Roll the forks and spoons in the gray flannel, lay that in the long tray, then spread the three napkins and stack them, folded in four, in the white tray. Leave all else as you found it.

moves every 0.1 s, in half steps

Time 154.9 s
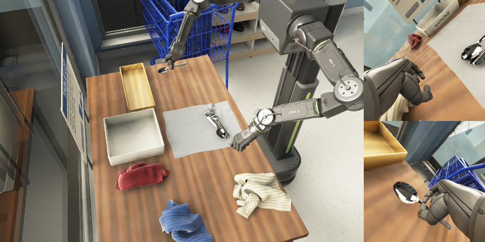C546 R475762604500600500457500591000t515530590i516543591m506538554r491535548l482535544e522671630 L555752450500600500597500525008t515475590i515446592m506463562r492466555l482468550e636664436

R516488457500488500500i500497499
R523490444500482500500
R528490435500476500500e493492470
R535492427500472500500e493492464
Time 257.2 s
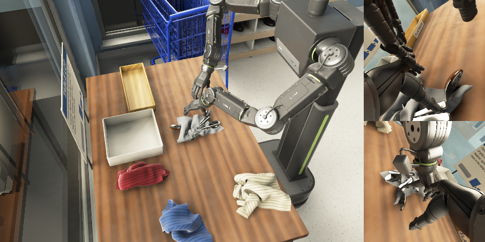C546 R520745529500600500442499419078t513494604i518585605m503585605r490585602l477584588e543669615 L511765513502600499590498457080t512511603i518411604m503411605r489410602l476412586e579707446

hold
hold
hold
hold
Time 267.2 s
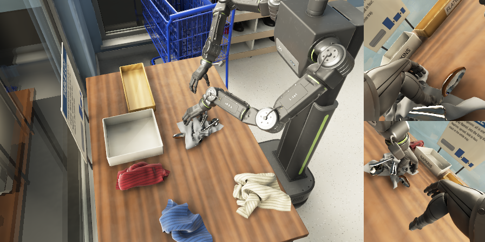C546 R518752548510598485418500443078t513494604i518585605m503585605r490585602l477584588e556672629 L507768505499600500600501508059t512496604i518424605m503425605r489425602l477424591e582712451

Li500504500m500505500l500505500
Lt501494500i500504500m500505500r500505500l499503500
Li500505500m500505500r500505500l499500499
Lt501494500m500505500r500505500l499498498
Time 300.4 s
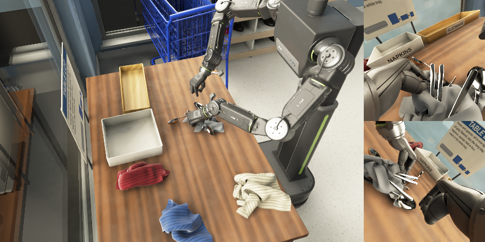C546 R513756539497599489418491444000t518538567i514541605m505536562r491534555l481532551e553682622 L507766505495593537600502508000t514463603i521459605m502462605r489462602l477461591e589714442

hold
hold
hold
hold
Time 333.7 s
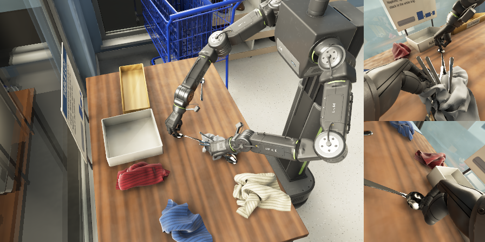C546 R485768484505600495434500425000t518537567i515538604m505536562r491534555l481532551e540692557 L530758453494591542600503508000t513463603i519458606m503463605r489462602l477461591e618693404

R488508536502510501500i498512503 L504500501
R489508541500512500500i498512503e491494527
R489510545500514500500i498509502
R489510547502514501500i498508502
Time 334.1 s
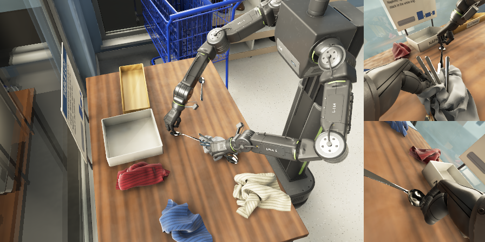C546 R483767489504600494429499429000t518537567i514544606m505536562r491534555l481532551e538691561 L530758453494591542600502508000t513463603i519458606m503463605r489462602l477461591e618693404

R491510546502514501500
R492510544503514499500i499505501
R493512542503512499500i499505501
R496512532503510499500i499503501 L499498502
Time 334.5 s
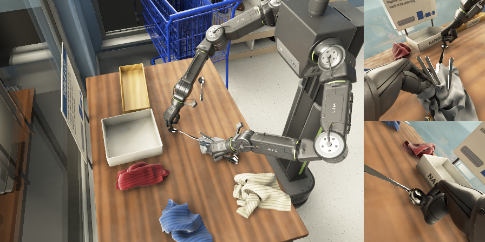C546 R482767495504600494424499435000t518537567i514547606m505536562r491534555l481532551e537690567 L530758453494591542600502508000t513463603i519458606m503463605r489462602l477461591e618693404

R498512525i499502501
R501512517503504499500i499501500
Ri499501500
Ri499500500
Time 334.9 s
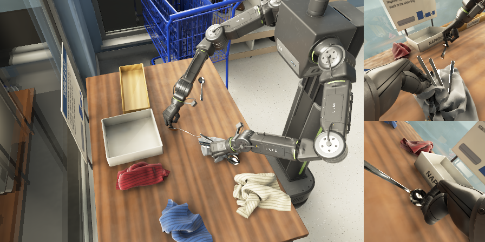C546 R481768496504600494423499436000t518537567i514546606m505536562r491534555l481532551e537690568 L530758453494591542600502508000t513463603i519458606m503463605r489462602l477461591e618693404

Ri500499500
hold
Ri500498499
R501508509i500499500
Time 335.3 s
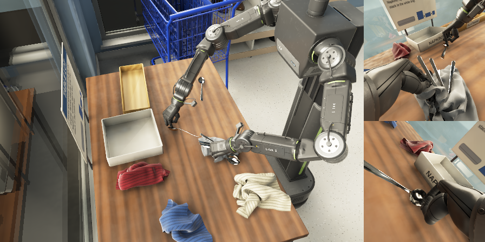C546 R481768497504600494423499436000t518537567i514544606m505536562r491534555l481532551e537690568 L530758453494591542600502508000t513463603i519458606m503463605r489462602l477461591e618693404

R501508515503504499500
R501508523501506498500i500499500
R500508538500512500500
R500506552500516500500i500498499
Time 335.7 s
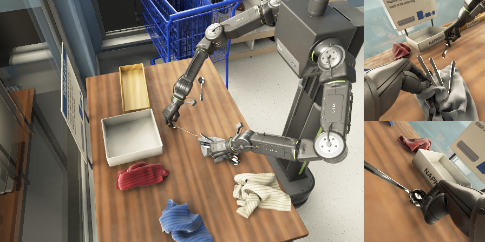C546 R481768500504600494421499439000t518537567i514543605m505536562r491534555l481532551e537690570 L530758453494591542600502508000t513463603i519458606m503463605r489462602l477461591e618693404

R498506565502520501500i500497499
R495504572503522499500
R493504578503522499500e503496554
R491502584501520498500i500499500e503494556
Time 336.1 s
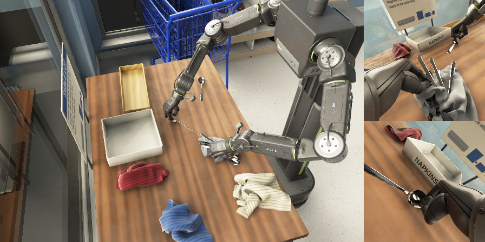C546 R480768511503600494414499449000t518537567i515539604m505536562r491534555l481532551e537691579 L530758453494591542600502508000t513463603i519458606m503463605r489462602l477461591e618693404

R487502590500518500500e504492558
R485502596500516500500i500501500
R483502597500514500500
R485502598500514500500
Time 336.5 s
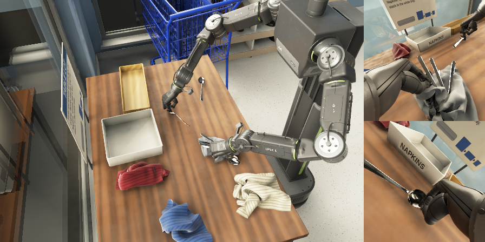C546 R477768526502600493410499457000t518537567i515538604m505536562r491534555l481532551e539689590 L530758453494591542600502508000t513463603i519458606m503463605r489462602l477461591e618693404

R483502597500514500500
R485502598500514500500
R483502597501514498500
R483502597501514498500i499502501e510484541
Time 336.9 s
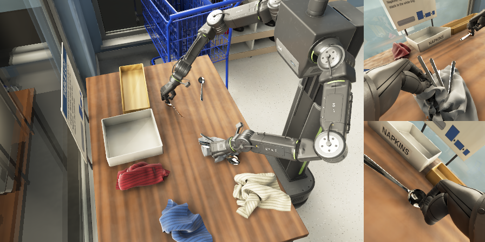C546 R474768541502600493407499464000t518537567i515538604m505536562r491534555l481532551e541688599 L530758453494591542600502508000t513463603i519458606m503463605r489462602l477461591e618693404

R483500597500514500500i499503501
R482502599502514501500
R482502599502514501500i499503501
R482502599500514500500i499504501
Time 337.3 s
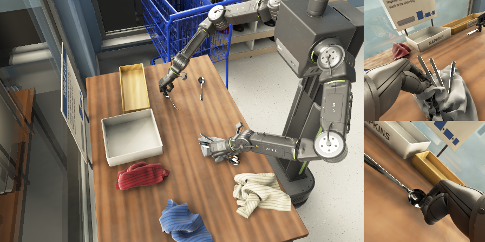C546 R471768557501600493404499472000t518537567i515538604m505536562r491534555l481532551e543686606 L530758453494591542600502508000t513463603i519458606m503463605r489462602l477461591e618693404

R485502596500514500500
R485502592500514500500i499504501
R488502576
R492502556502508501500i499505501
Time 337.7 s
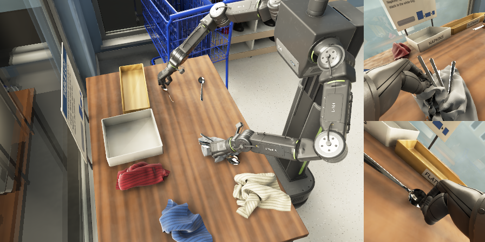C546 R468768570501600492402499478000t518537567i515539604m505536562r491534555l481532551e545684611 L530758453494591542600502508000t513463603i519458606m503463605r489462602l477461591e618693404

R497502535
hold
R502502507i498506502
hold
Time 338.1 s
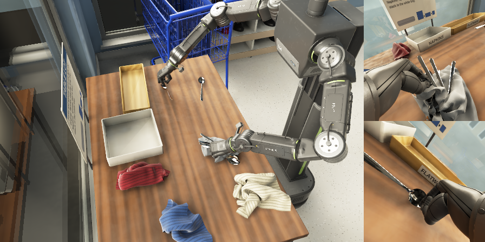C546 R468768573500600493402499480000t518537567i515539604m505536562r491534555l481532551e546684612 L530758453494591542600502508000t513463603i519458606m503463605r489462602l477461591e618693404

hold
hold
R501498503
R502490501
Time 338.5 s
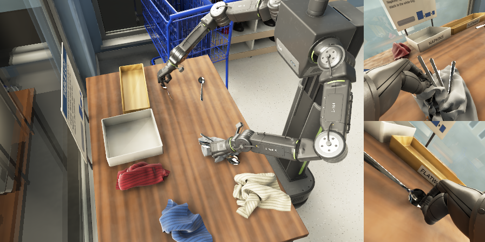C546 R468768574500600493402499480000t518537567i514542605m505536562r491534555l481532551e546684612 L530758453494591542600502508000t513463603i519458606m503463605r489462602l477461591e618693404

R504478499e496482507
R506464496
R513452485500496500500
R519446468498492499500i500497499
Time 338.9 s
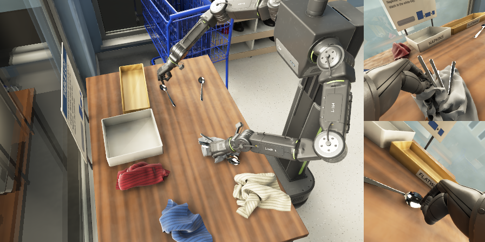C546 R469762572501600493402499479000t518537567i514545606m505536562r491534555l481532551e546681614 L530758453494591542600502508000t513463603i519458606m503463605r489462602l477461591e618693404

R530450447499484497500i501496499
R540456425501478498500
R550464400500470500500
R556468386500466500500
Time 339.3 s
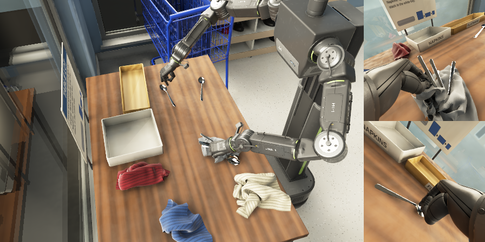C546 R475755559502600494406500467000t518537567i515541605m505536562r491534555l481532551e546678616 L530758453494591542600502508000t513463603i519458606m503463605r489462602l477461591e618693404

R561470377500462500500e483496475
R564472376500462500500e477492467
R564474376500462500500
R561474377498466499500
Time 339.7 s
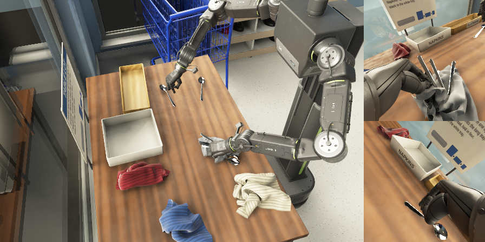C546 R483751541502600494414499449000t518537567i515541605m505536562r491534555l481532551e543677611 L530758453494591542600502508000t513463603i519458606m503463605r489462602l477461591e618693404

R559478378499472497500
R557482378498478499500
R555488379500486500500e473514430
R555494379500492500500e475518422
